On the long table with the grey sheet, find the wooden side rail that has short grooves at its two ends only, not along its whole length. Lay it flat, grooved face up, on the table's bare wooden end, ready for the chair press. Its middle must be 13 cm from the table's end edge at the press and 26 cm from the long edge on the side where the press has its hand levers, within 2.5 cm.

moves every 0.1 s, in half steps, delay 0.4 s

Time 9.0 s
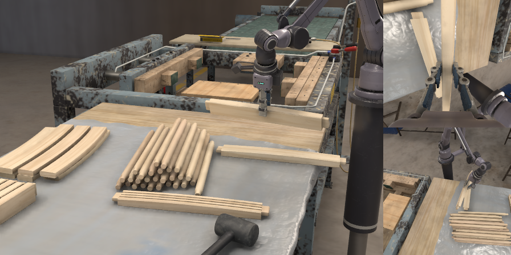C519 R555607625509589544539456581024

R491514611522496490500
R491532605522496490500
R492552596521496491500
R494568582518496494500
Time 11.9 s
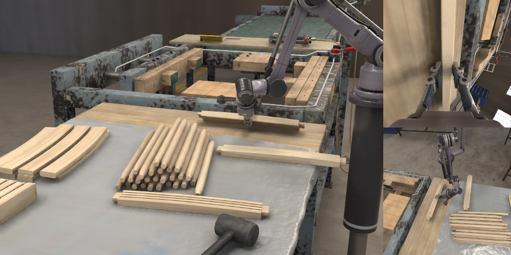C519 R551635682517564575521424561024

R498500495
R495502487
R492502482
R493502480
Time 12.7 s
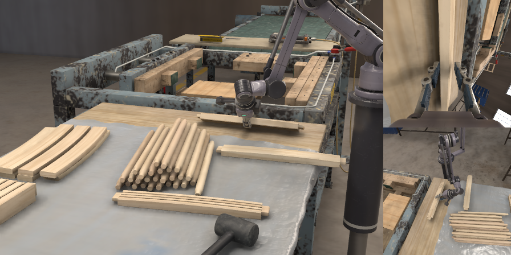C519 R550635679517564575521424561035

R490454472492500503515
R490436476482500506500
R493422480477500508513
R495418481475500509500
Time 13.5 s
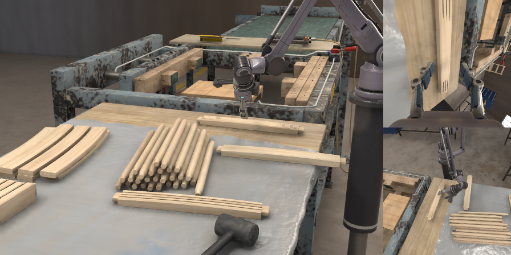C519 R547616668513576563525436572065

R500496500500500500500
hold
hold
hold
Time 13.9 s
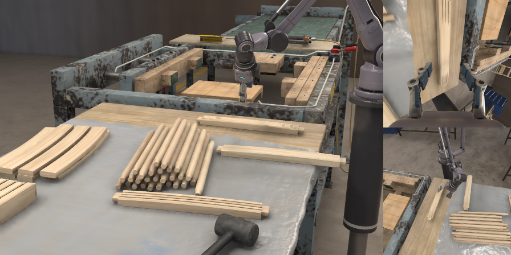C519 R546608666510582557527443578070

hold
R499502502
hold
hold
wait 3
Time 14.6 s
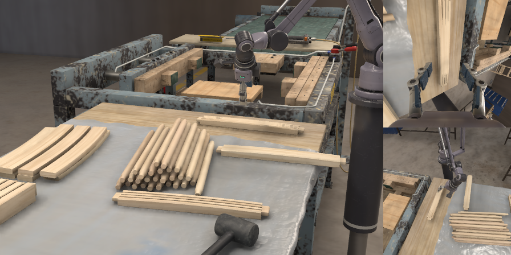C519 R546608666511581557527442577070

hold
hold
hold
hold
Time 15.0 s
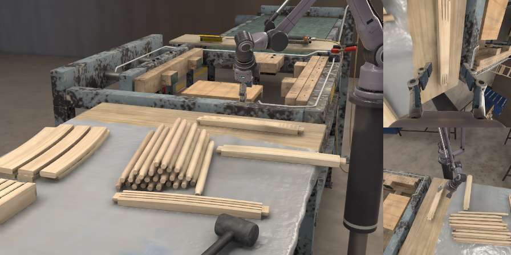C519 R546608666511581557527442577070

hold
hold
hold
hold
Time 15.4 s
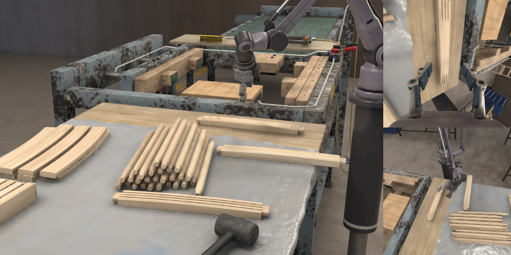C519 R546608666511581557527442577070

done
